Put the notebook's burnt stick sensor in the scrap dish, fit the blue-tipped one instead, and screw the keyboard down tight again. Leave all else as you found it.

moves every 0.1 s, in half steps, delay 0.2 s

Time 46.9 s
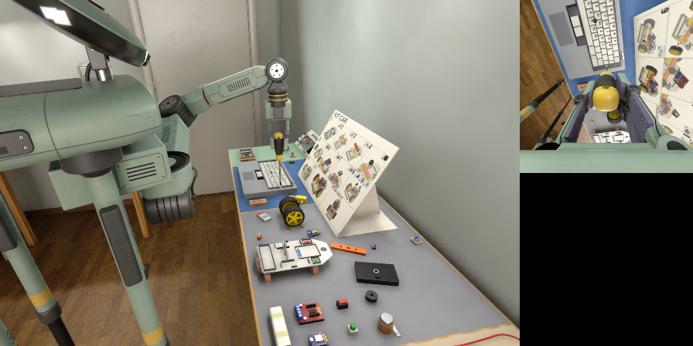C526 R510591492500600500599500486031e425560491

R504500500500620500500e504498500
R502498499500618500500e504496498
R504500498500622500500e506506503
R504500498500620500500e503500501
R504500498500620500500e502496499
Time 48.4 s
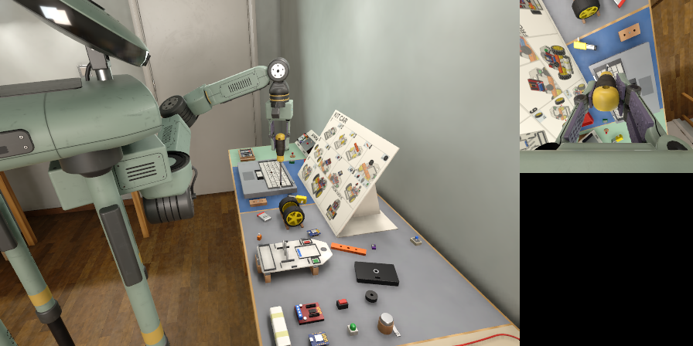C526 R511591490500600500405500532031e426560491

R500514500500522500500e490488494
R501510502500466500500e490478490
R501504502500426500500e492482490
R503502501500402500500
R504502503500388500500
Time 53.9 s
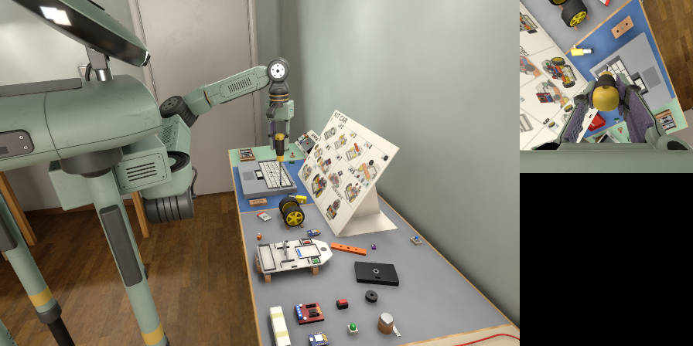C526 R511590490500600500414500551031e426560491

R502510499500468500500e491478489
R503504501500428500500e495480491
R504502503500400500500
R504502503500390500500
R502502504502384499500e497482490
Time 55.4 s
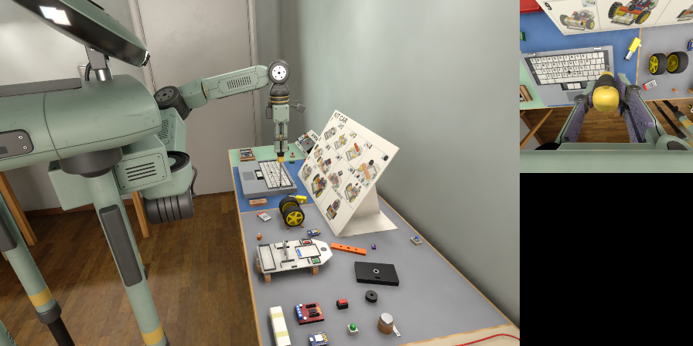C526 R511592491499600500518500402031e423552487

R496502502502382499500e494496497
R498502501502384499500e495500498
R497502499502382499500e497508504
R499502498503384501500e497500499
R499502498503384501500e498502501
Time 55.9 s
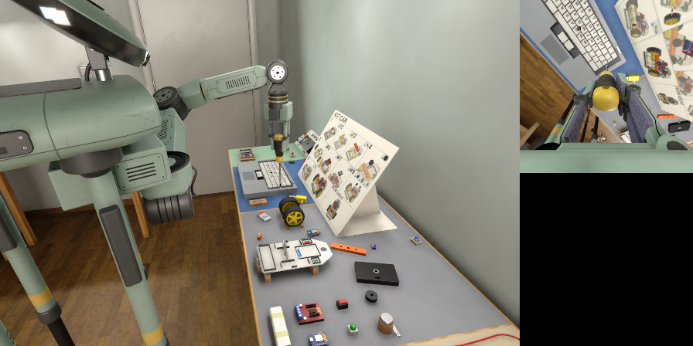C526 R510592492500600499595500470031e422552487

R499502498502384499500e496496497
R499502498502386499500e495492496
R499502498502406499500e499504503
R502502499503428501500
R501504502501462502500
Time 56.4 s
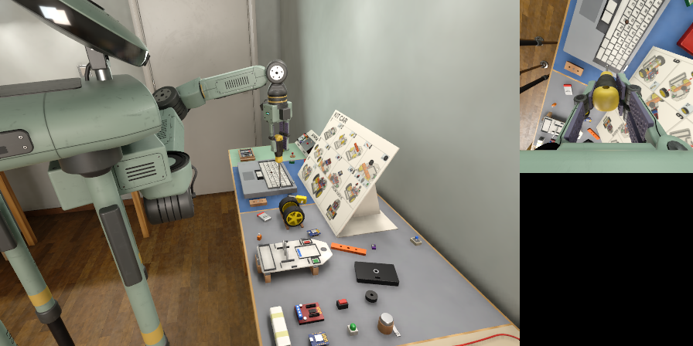C526 R509592491500600499574500567031e422552487

R501504502500486500500
hold
hold
R500494500
R500488500503510501500e503502501
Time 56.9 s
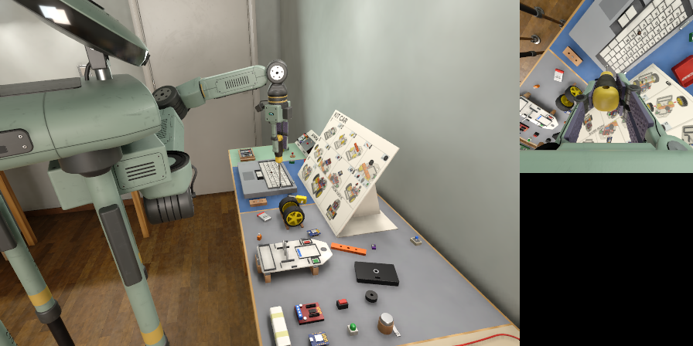C526 R509592491500600499555501584031e422551487

R499488503502550499500e507522512
R501494502500594500500e512540521
R500500504500614500500
R502500504501620502500e510528515
R501500502501622502500e508512507
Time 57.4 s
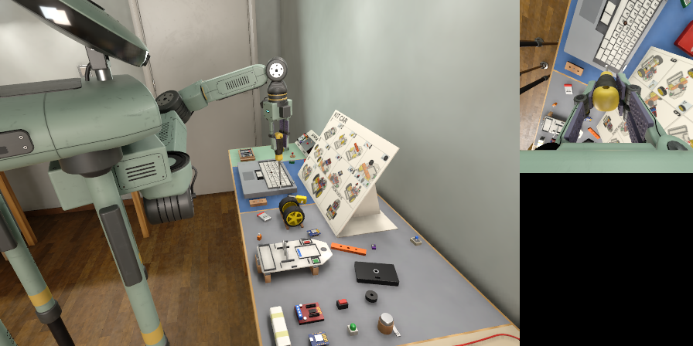C526 R509590491500600500586500551031e423556489

R501500502500620500500e504504503
R503500501500622500500e504506503
R503498501500620500500e502498499
R503500501500620500500e504500500
R503500501500622500500e502496499
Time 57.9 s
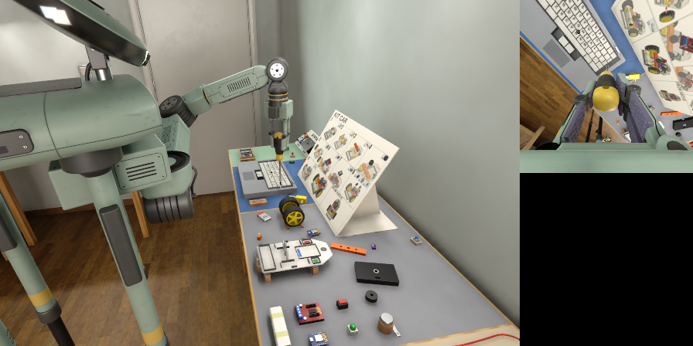C526 R510590492500600500584500445031e425560491

R504500500500622500500e502496499
R504498498500622500500e504498500
R503500496500618500500e504504503
R501500497500618500500e504504503
R501500497500618500500e502496499
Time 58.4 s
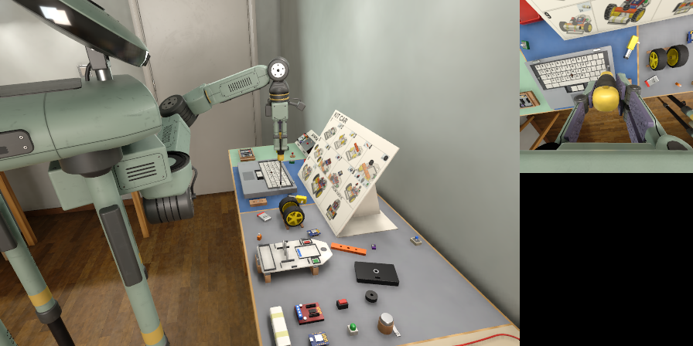C526 R511590491500600500487500401031e426560491

R501500497500622500500e503502501
R500500496500620500500e501494497
R500500496500622500500e502498499
R498498496501624502500e499498498
R497500499500620500500e499496498
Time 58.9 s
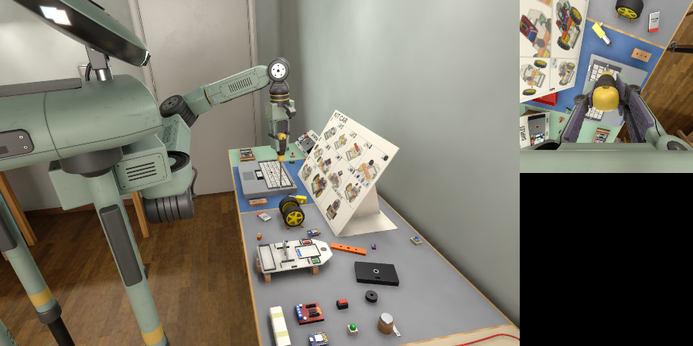C526 R511590491500600500406500467031e426560491

R497500499500622500500e498502501
R496500497500610500500e499506503
R499508498500572500500e497500499
R500514500500522500500e493490495
R500510500500466500500e490478490
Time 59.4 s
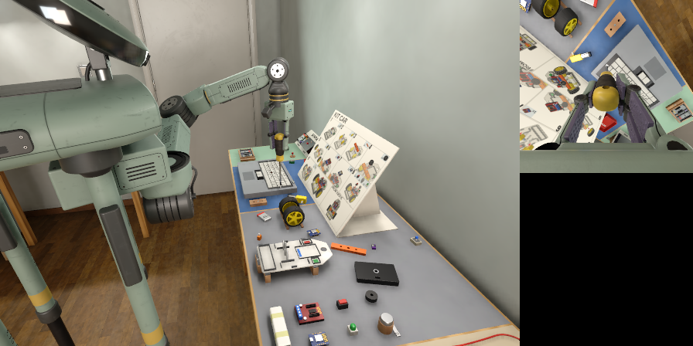C526 R510591490500600500424500565031e426560491

R501504502500426500500e492480490
R503502501500402500500
R504502503500390500500
R502502504500386500500e497482490
R502502504502382499500e497490495
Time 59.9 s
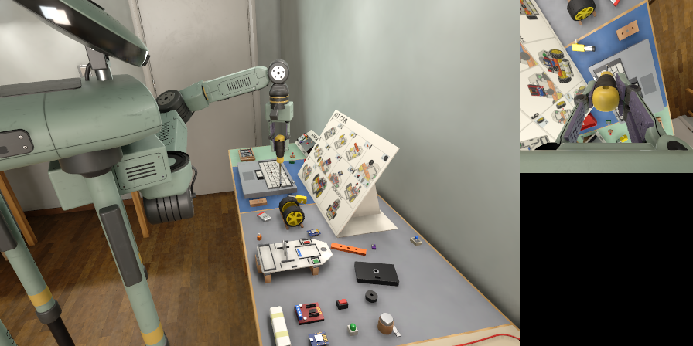C526 R511592490500600500402500519031e424555489

R502502504502384499500e498502501
R502502504502382499500e500500500
R500504504502382499500e497500499
R500504504502384499500e496502500
R499504503502382499500e495498498
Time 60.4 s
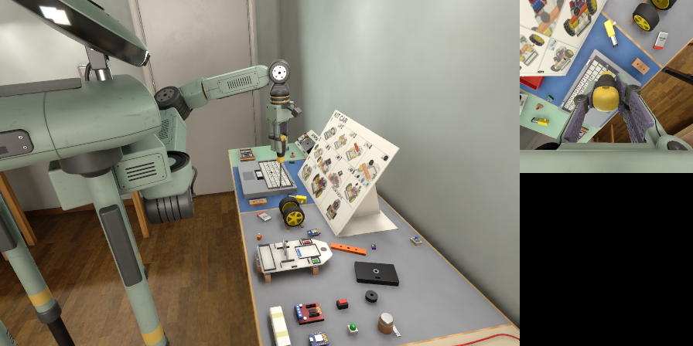C526 R511592491499600500437500422031e424552487

R499504503502384499500e496502500
R497504504502384499500e494498497
R497504504502382499500e493502499
R496504502502380499500e496510505
R496504502502384499500e494502501
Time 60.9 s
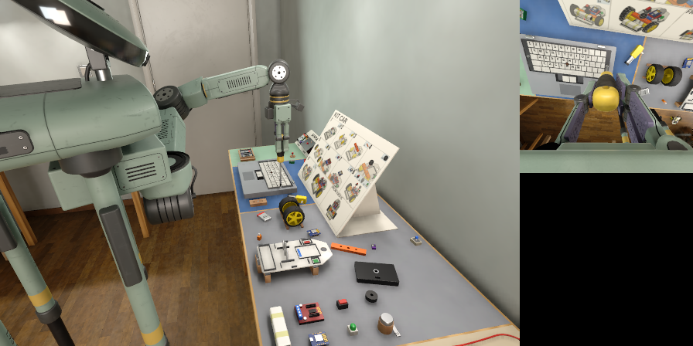C526 R510592491499600500538500408031e423552487

R498504501502382499500e496502500
R498504501502384499500e495498498
R497504499502384499500e495500498
R497504499502382499500e497508504
R499504498503382501500e497500499
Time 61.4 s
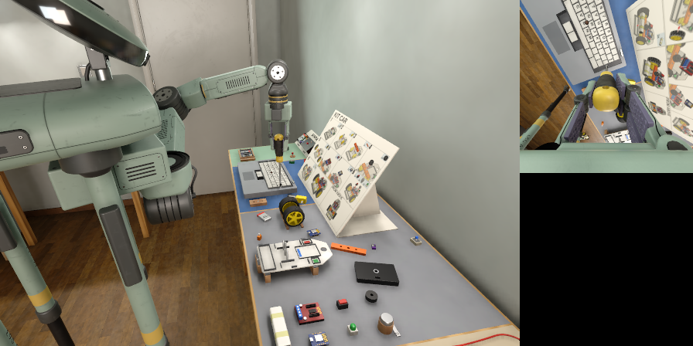C526 R510592491500600499599500489031e422552487

R501504497501388502500e500492496
R501504497502402499500e501504502
R500504500502428499500
R501504502500462500500e500500500
hold
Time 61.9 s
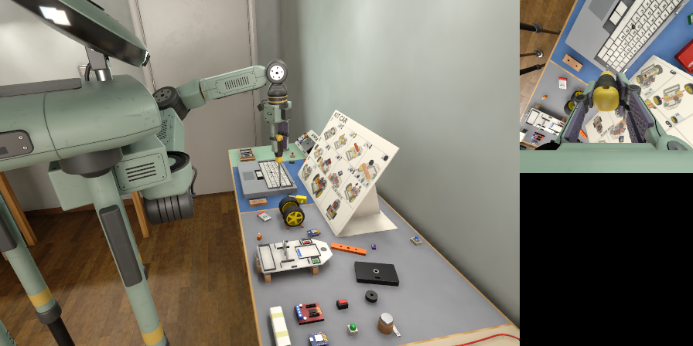C526 R509592490500600500564500577031e422552487

R500504500503498501500
hold
hold
R501492502500506500500
R498480505500520500500
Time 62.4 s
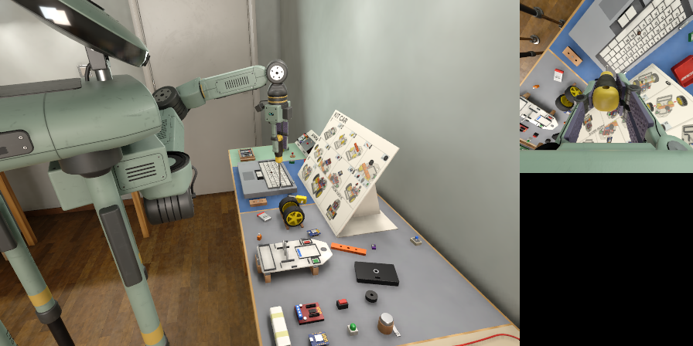C526 R509592490500600500555500584031e422552487

R496472523501554502500
R494472542503590501500
R494482556500606500500
R492492559500610500500
R492498559500610500500e509522511
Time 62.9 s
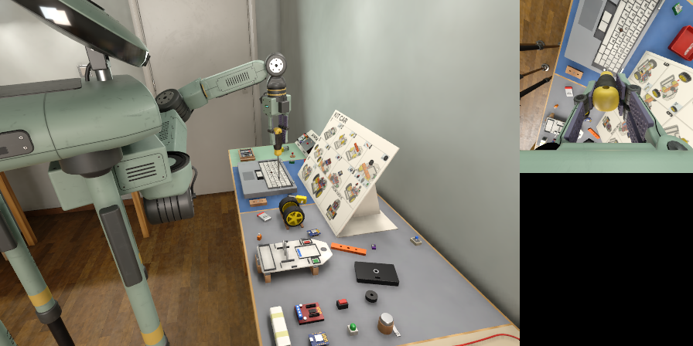C526 R509586497500600500587500550031e423554488

R492500559502608499500e506510506
R492500559503610501500e504496500
R493500558503610501500e507500501
R494500556500610500500e509496500
R493500558500610500500e511496499
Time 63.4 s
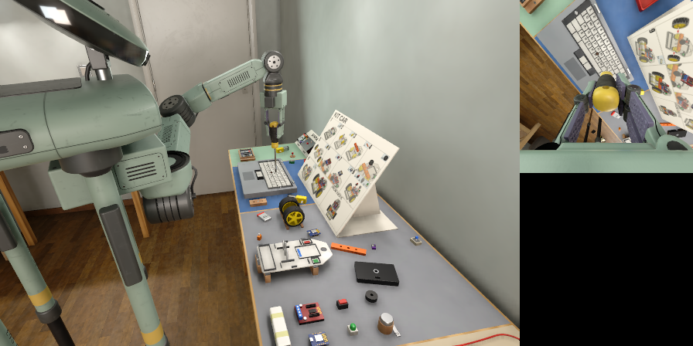C526 R507586513500600500588500453031e426560491

R493498558502610499500e515504503
R494500556502608499500e513496499
R494500556500610500500e518494499
R491498555501612502500
R491500555502610499500
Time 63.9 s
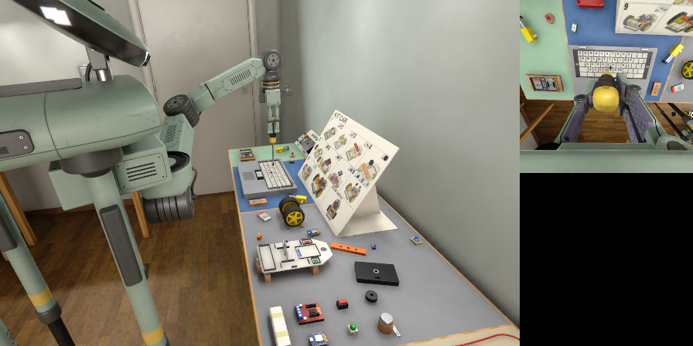C526 R505586528500600500508500400031e429560491

R491500555502610499500
R492500552502608499500
R493502550501610502500
R493504545501612502500
R493508536502610499500
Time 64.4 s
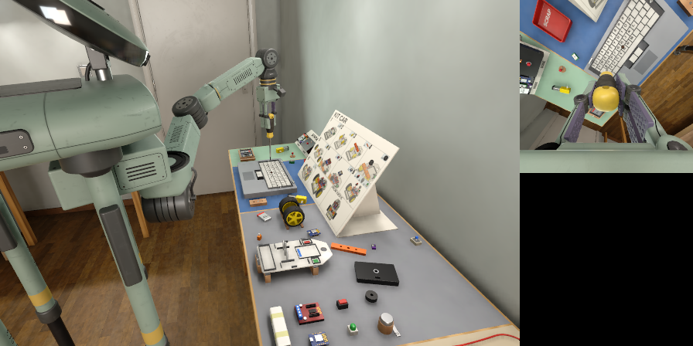C526 R503586543500600500420500440031e436561492

R491510530502610499500
R493510524500602500500
R497506515501566502500
hold
hold
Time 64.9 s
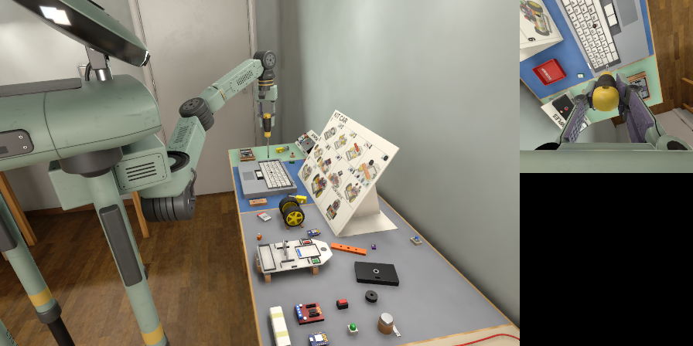C526 R501588551500600499405500530031e442563493

hold
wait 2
R501500497
hold
R499500498
hold
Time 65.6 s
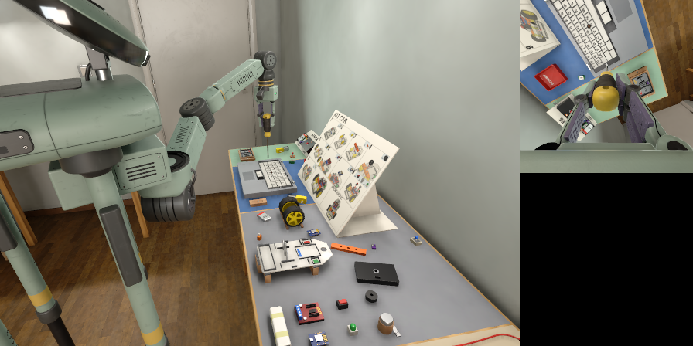C526 R501588551500600501406499534031e442563493

hold
hold
R502508499
R502516499
R502514499
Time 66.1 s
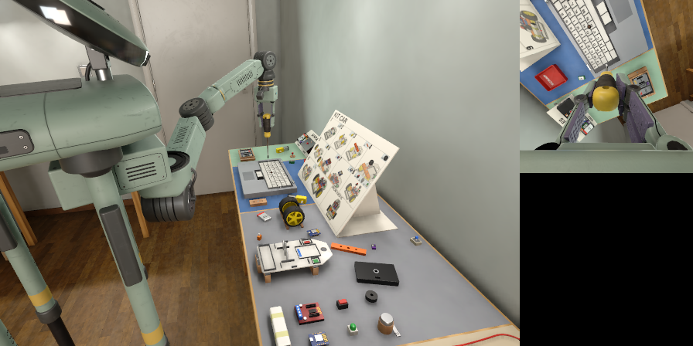C526 R501589551500600500406500534031e441563493

R500510500499500498500
R500510500
R500510500
R500506500
hold
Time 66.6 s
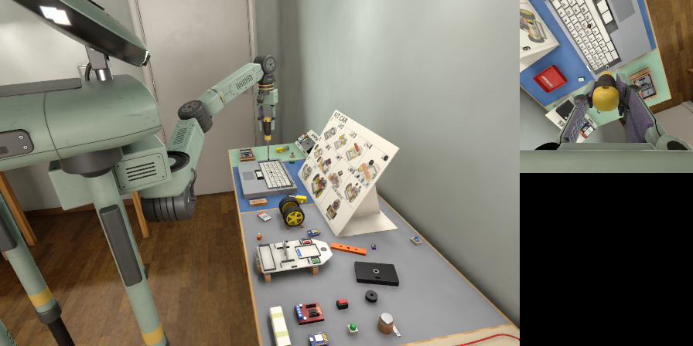C526 R501592551500600500406500534031e440565494

hold
R501504502498464501500
R502504504498426501500
R502504504500402500500
R501504502500392500500
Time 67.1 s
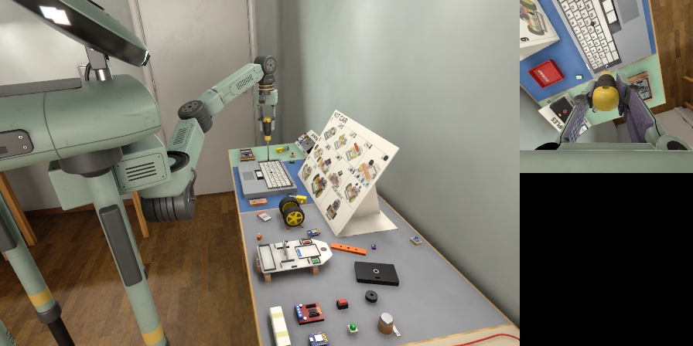C526 R501592551500600500401500517031e440565494

R499502503499382498500
R499502503499384498500
R500502504500384500500
R500502504500384500500
R499502503500384500500
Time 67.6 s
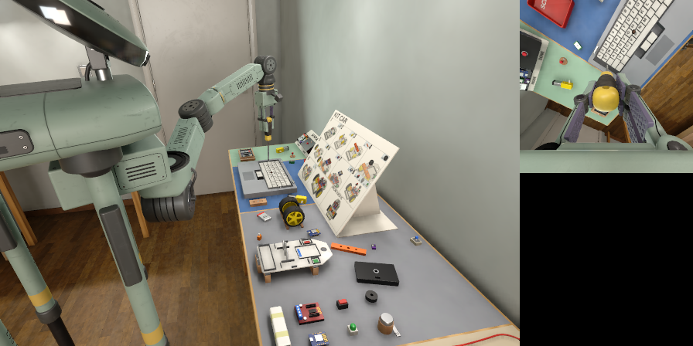C526 R501593552500600500433500426031e440564493

R499502503500386500500
R498502501500386500500
R498502501502386499500
R496502502502386499500
R496502502500384500500
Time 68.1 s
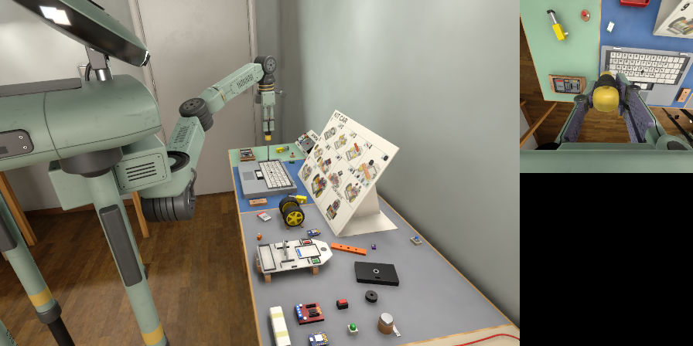C526 R501593553500600500532500405031e441563493

R498502501500384500500e496504500
R497502499500384500500
R497502499502384499500
R497502499502384499500
R499502498501386502500
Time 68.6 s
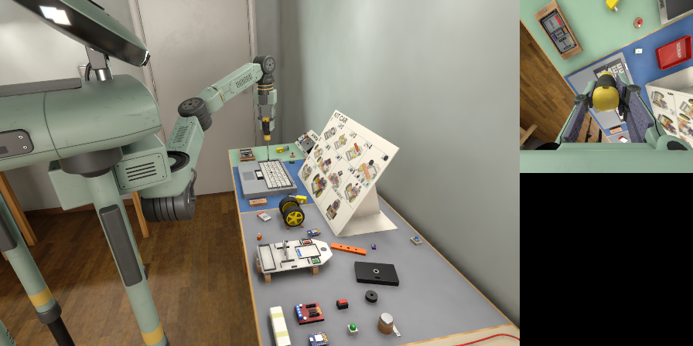C526 R500593552500600499599500483031e440563493

R501502497501384502500
R501502497501384502500
R499502498500384500500
R501502497500386500500
R501502497500390500500
